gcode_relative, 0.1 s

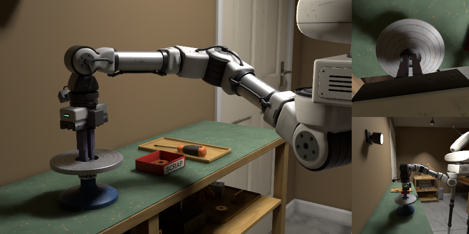R 726 215 110, 0 0 -100, 11 -99 0, 10. Base. Camera -30 855 405, 60 -78 -21, -79 -61 -1

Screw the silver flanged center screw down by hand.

G91 G1 X0.0 Y0.0 Z0.0 A0.0 B0.0 C-11.9 S7.3
